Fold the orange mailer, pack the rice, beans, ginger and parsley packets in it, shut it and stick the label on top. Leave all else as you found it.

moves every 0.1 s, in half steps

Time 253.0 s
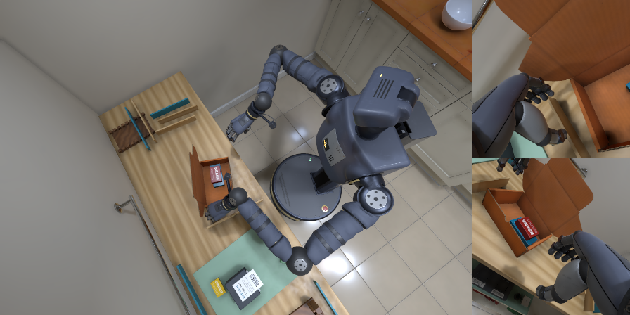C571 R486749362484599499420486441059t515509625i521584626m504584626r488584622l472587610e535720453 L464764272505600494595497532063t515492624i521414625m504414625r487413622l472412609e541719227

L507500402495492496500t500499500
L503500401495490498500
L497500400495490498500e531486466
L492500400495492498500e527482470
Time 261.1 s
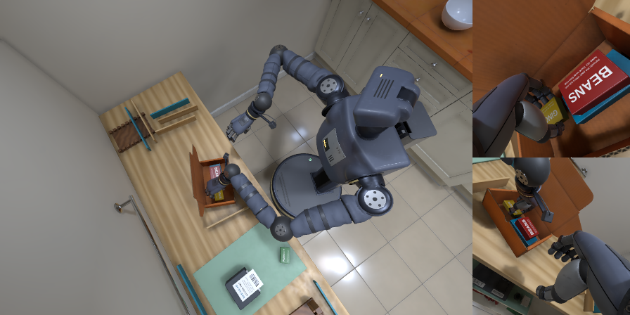C571 R486749362484599499420486441059t515509625i521584626m504584626r488584622l472587610e535720453 L458788303509598481598494518040t515480624i521425625m504425625r487426621l472428609e529728254

L501544498
L501522498
L502510501t500492499i499505500m500503500
Lt500497500i500502500m500501500r500501500
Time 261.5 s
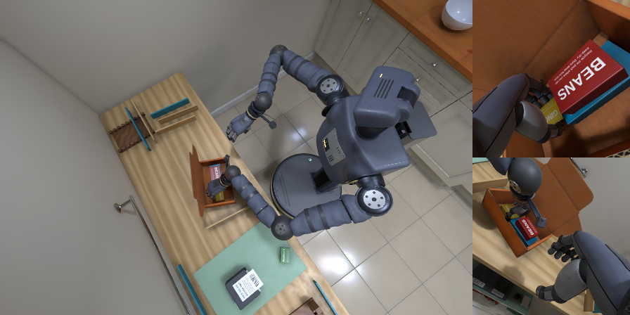C571 R486749362484599499420486441059t515509625i521584626m504584626r488584622l472587610e535720453 L458792303509598481598495518041t515481624i521425626m504425626r487426621l472428609e530731255

Lt500501500i500499500m500499500r500499500l500499500
Lt500502500i500498500m500498500r500497500l500497500
Lt500503500i500497500m500496500r500496500l500496500
Lt500504500i500496500m500495500r500495500l500495500
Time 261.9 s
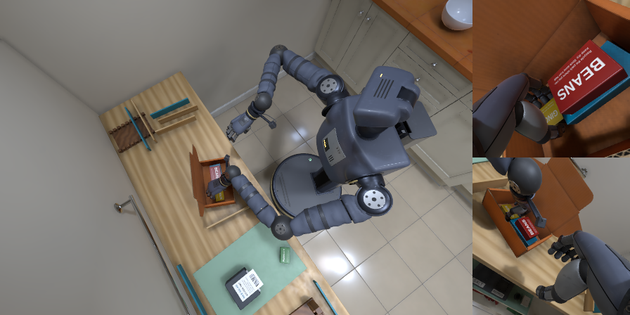C571 R486749362484599499420486441059t515509625i521584626m504584626r488584622l472587610e535720453 L458792303509598481598495518047t515484624i521422626m504421626r487423621l472425609e530731255

Lt500506500i500495500m500495500r500494500l500489500
hold
hold
hold
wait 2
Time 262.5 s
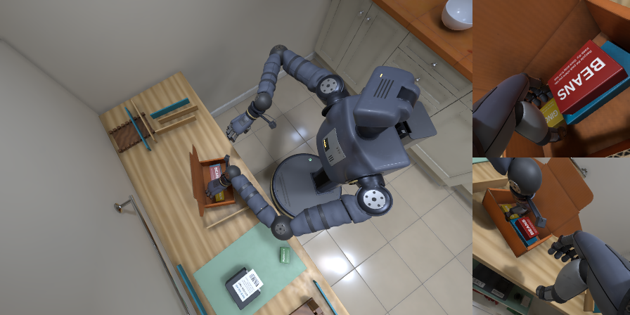C571 R486749362484599499420486441059t515509625i521584626m504584626r488584622l472587610e535720453 L458792303509598481598495518056t515489624i521418626m504418626r487418621l472415609e530731255

L498456499
L499412497497502501500e488456483
L505400494e488448477
L514412489e497458472
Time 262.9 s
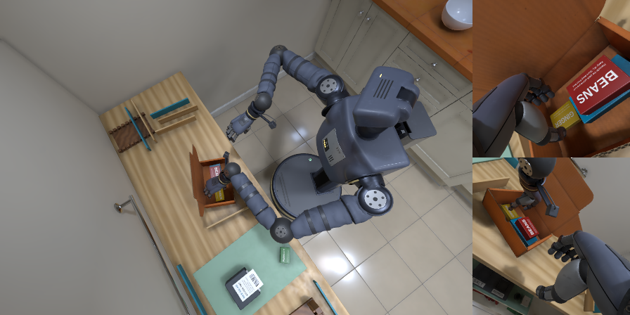C571 R486750362484599499420486441059t515509625i521584626m504584626r488584622l472587610e535720453 L458778302508598480598496518056t515489624i521418626m504418626r487418621l472415609e529724252

L522426479500502500500e506468463
L533444466500504500500r501499500e514474449
L547462453500504500500
L560478444500506500500i500499500m500499500r500499500
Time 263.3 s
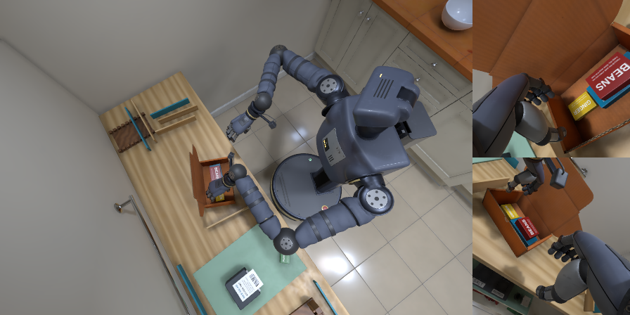C571 R486750362484599499420486441059t515509625i521584626m504584626r488584622l472587610e535720453 L465765295507598480599496515056t515489624i521418626m504418626r488417621l472415609e532718241

L568490436500506500500
L573498430500506500500t500501500r500499500l500499500
L576500429500506500500
L576500429500508500500e574492419
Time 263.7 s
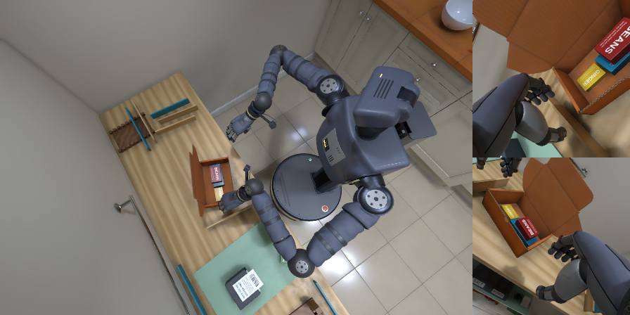C571 R486749362484599499420486441059t515509625i521584626m504584626r488584622l472587610e535720453 L481763280505598479599497511058t515490624i521417626m504417626r488416621l472414609e545719223

L578502430500508500500e580490424
L578502430500506500500i500499500m500499500r500499500e587488429
L576500429500506500500
L576500429500508500500t500501500l501499500
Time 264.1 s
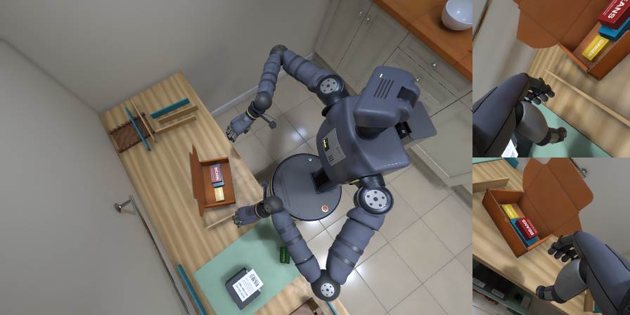C571 R486749362484599499420486441059t515509625i521584626m504584626r487584622l472587610e535720453 L497763265503598479600498505059t515490624i521416626m504416626r488416621l472414609e564716207

L576500429500508500500
L576500429500506500500i500499500r500499500l500499500
L573500430500506500500
L570500428500506500500t500501500m500499500
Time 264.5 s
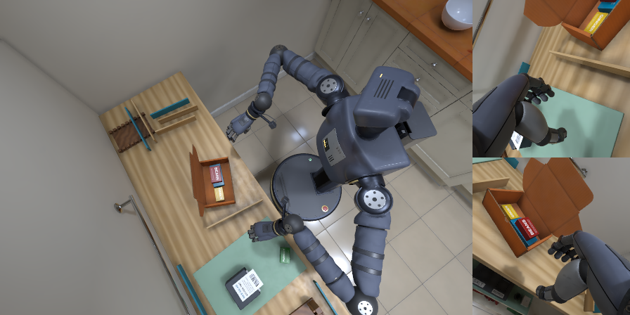C571 R486749362484599499420486441059t515509625i521584626m504584626r488584622l472587610e535720453 L514763250501598479600499500060t515491624i521416626m504416626r488415621l472413609e590711197

L566500422500506500500
L565500419499506502500i500499500
L567502420499506502500
L569508426500506500500
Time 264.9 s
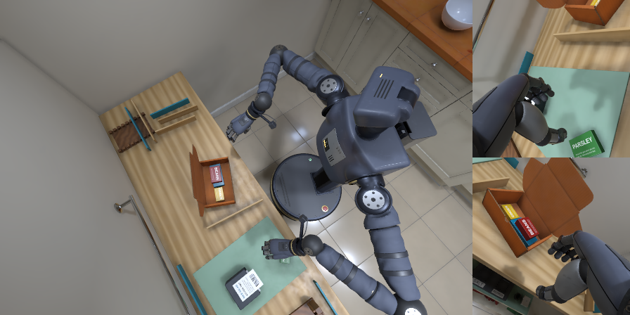C571 R486749361484599499420486441059t515509625i521584626m504584626r488584622l472587610e535720453 L528764233499598479600500495061t515491624i521415626m504415625r488415621l472413609e619700197

L562524445500506500500e594462525
L552546468
L532572488500502500500
L517584501
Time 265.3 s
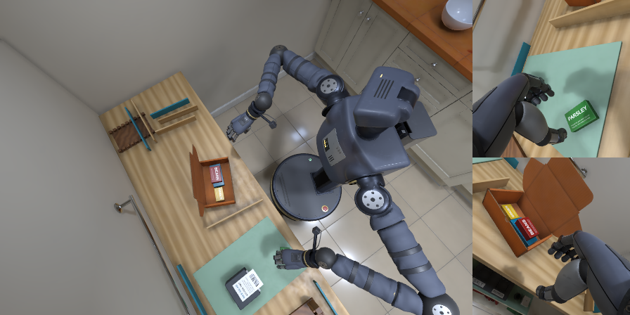C571 R487749362484599499420486441059t515509625i521584626m504584626r488584622l472587610e535720453 L539771225498598479600501492061t515491624i521415626m504415625r488415621l472413609e632694201

L506558505
hold
hold
hold
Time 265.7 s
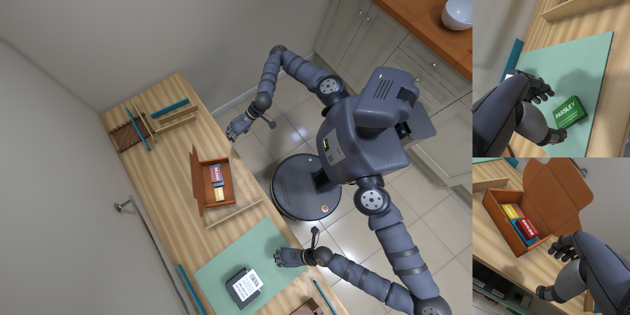C571 R486749362484599499420486441059t515509625i521584626m504584626r487584622l472587610e535720453 L540781225498598479600500491061t515491624i521415626m504415625r488415621l472413609e629696200

hold
hold
L498500499
L498500499
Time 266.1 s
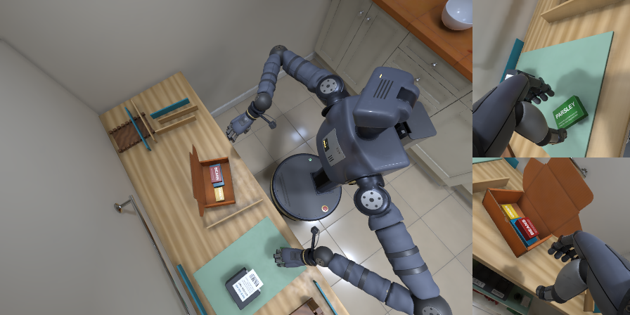C571 R486749361484599499420486441059t515509625i521584626m504584626r488584622l472587610e535720453 L540781225498598479600500491061t515491624i521415626m504415625r488415621l472413609e629696200

hold
hold
L502520501
L502540501501502498500
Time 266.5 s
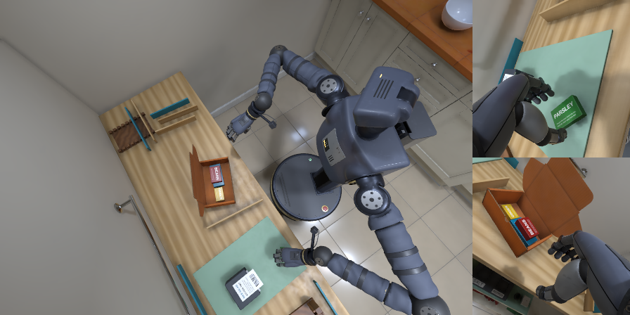C571 R486749362484599499420486441059t515509625i521584626m504584626r488584622l472587610e535720453 L540784225498598479600500491061t515491624i521415626m504415625r488415621l472413609e628696199

L500544500
L500538500t500497500i500503500m500503500r500503500l500503500
L502528501t500496500i500502500m500501500
L502516501t500497500i500503500m500502500
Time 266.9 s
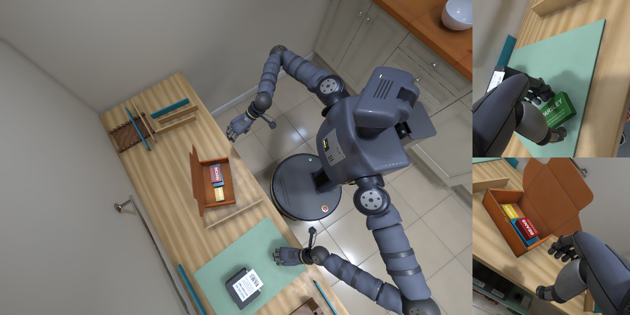C571 R486749362484599499420486441059t515509625i521584626m504584626r488584622l472587610e535720453 L540791225498598479600500490057t515489624i521417626m504417626r488417621l472416609e623699198

Lt500497500m500502500
L500502500t500493500i500504500m500503500
L500500500t500497500i500504500m500504500r500504500l500504500
Lt500496500i500505500m500505500r500505500l500505500
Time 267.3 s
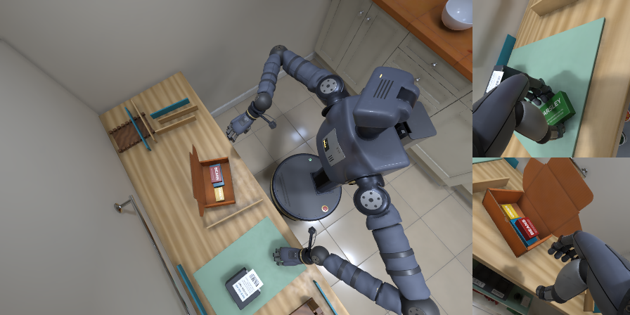C571 R486749362484599499420486441059t515509625i521584626m504584626r487584622l472587610e535720453 L540791225498598479600500491049t515484625i521420626m504420626r488418621l472417609e623699198

Lt500496500i500505500m500506500r500505500l500505500
Li500505500m500506500r500505500l500505500
Lt499501500i500506500m500506500r500505500l500505500
Lt500498499i500502499m500501499r500506500l500506500
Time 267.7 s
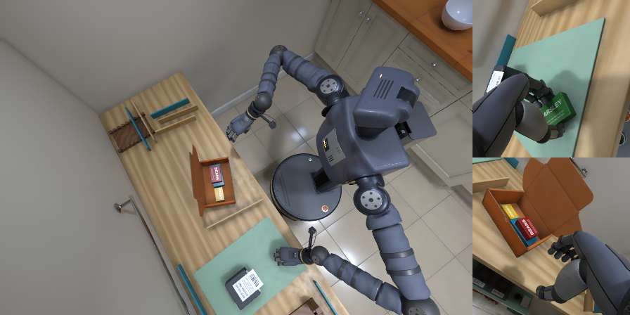C571 R486749362484599499420486441059t515509625i521584626m504584626r488584622l472587610e535720453 L540791225498598479600500491042t515483625i521426626m504426626r488425621l472424609e623699198

Lt500492499i500502499
Lt501486498i500502499m500500499
L500498500i500504500r500501500
L500488500t500488498i500506499m501503499l500501500
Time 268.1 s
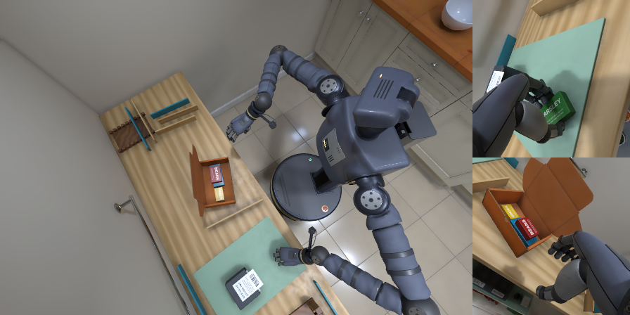C571 R486749362484599499420486441059t515509625i521584626m504584626r488584622l472587610e535720453 L540791225498598479600500490041t516480624i521425625m504425625r487427622l472428609e623699198

L500474500r500503499
L499444497
L497418497m500503500
L495406496r500502500
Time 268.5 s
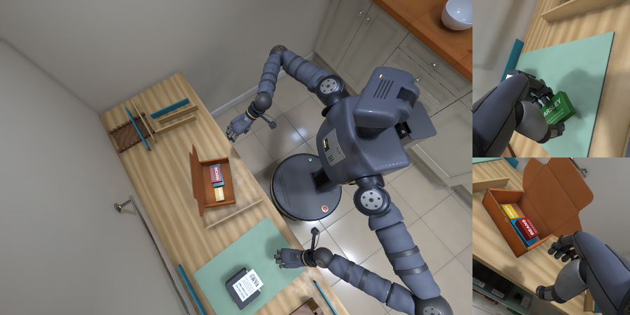C571 R486749362484599499420486441059t515509625i521584626m504584626r487584622l472587610e535720453 L540777225498598479600500491040t516481624i521426625m504425625r487427621l472429609e629695200

L494410493e537480515
L495444496e525494509
L498482499502500501500
hold
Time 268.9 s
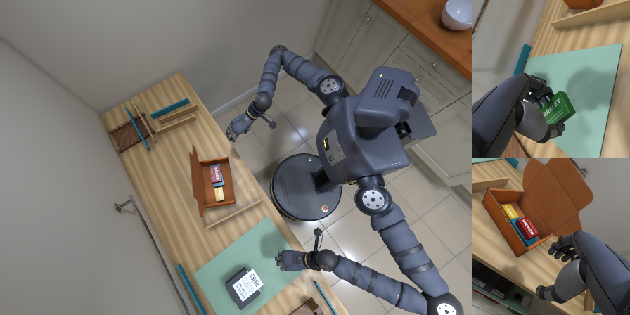C571 R486750362484599499420486441059t515509625i521584626m504584626r488584622l472587610e535720453 L539767224498598480600500490040t516481624i521425625m504425625r487427622l472429609e634693202

hold
hold
hold
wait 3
L476484515500498500500
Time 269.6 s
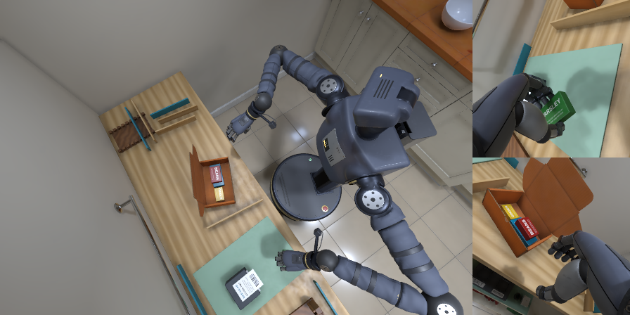C571 R486749362484599499420486441059t515509625i521584626m504584626r488584622l472587610e535720453 L539768224498598480600500491040t516481624i521425625m504425625r487427622l472429609e634693202

L450472532500496500500
L434480554500494500500
L429494569500492500500t499489498r501503499
L429498575500492500500
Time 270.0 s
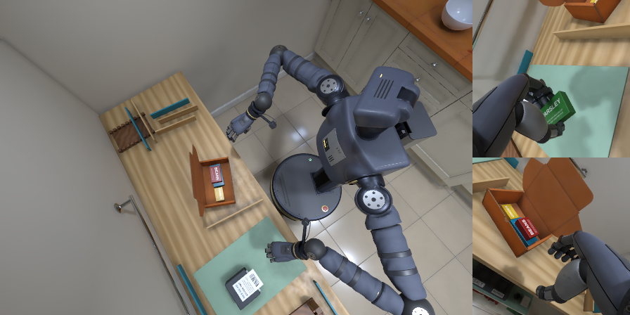C571 R486749362484599499420486441059t515509625i521584626m504584626r488584622l472587610e535720453 L527764235499598480600500495040t516481624i521425625m504425625r487427622l472429609e616701196

L428498573498494499500
L428500573497494501500
L426500572499494502500e369538522
L424500571500492500500e374530531
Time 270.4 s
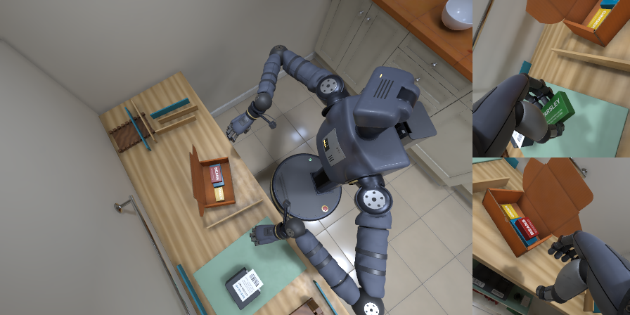C571 R486749362484599499420486441059t515509625i521584626m504584626r488584622l472587610e535720453 L511764250500598479600500500040t515480624i521425625m504425626r488429621l472429609e587711198

L424498571500492500500e381528541
L424500571500494500500e390528549
L425500569499494502500e398520557
L425498569499494502500
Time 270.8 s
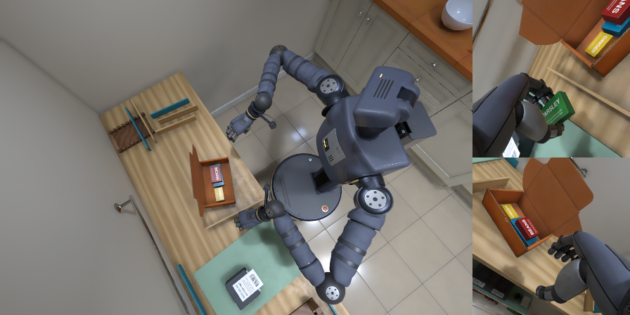C571 R486749362484599499420486441059t515509625i521584626m504584626r487584622l472587610e535720453 L494764265501598479600500506040t515480624i521425625m504425626r488429621l472429609e562717209

L427500570500494500500
L427500570500494500500
L425500569501492503500
L424498571501492503500e432502577
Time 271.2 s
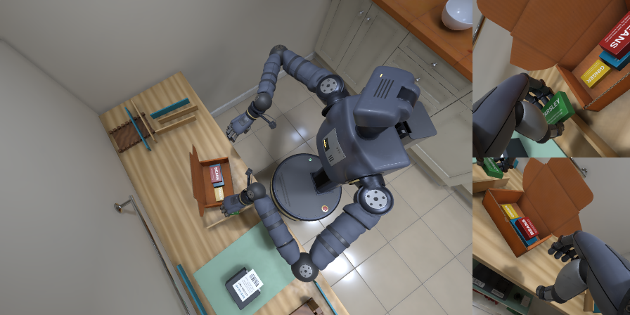C571 R486749362484599499420486441059t515509625i521584626m504584626r488584622l472587610e535720453 L479764279503598479599499510040t515480624i522425625m504425626r488429621l472429609e544720224

L425500569499494502500e437496581
L432508564499494502500t501490499m500504499r499500500e446498581
L442522555500494500500
L456542539
